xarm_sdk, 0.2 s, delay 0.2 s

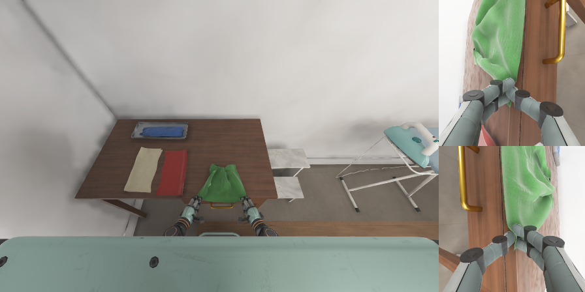R 335 -133 805, 80 29 -53, 56 0 83, 0, tips 0 -3 146, 12 8 148, -12 11 148. L 338 108 807, 78 -32 -53, -56 0 -83, 0, tips 0 0 144, 12 -4 148, -12 -9 147. Base. Head 0 55. Camera 122 -5 1633, 57 0 -82, 0 -100 0
right.set_servo_cartesian([335.4, -132.6, 804.9, 122.7, -8.9, 104.1])
right.set_gripper_position(0)
right.move_thumb(0.0, -3.3, 145.6)
right.move_index(11.5, 7.5, 148.0)
right.move_middle(-11.5, 11.2, 148.0)
left.set_servo_cartesian([337.7, 107.9, 807.0, -122.7, -10.7, -105.7])
left.set_gripper_position(0)
left.move_thumb(0.0, 0.5, 143.9)
left.move_index(11.5, -4.2, 148.1)
left.move_middle(-11.5, -9.0, 147.5)
base.move(0.0, 0.0, 0.0)
head.move(0.1, 54.9)

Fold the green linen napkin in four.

right.set_servo_cartesian([335.2, -133.2, 810.5, 122.6, -9.5, 104.7])
right.move_thumb(0.0, 9.7, 139.2)
right.move_index(11.5, -6.0, 142.2)
right.move_middle(-11.5, -2.9, 142.2)
left.set_servo_cartesian([337.3, 107.9, 812.6, -122.7, -11.2, -106.2])
left.move_thumb(0.0, -5.8, 140.8)
left.move_index(11.5, 6.6, 142.8)
left.move_middle(-11.5, 0.5, 143.3)
base.move(0.0, 0.2, 0.0)
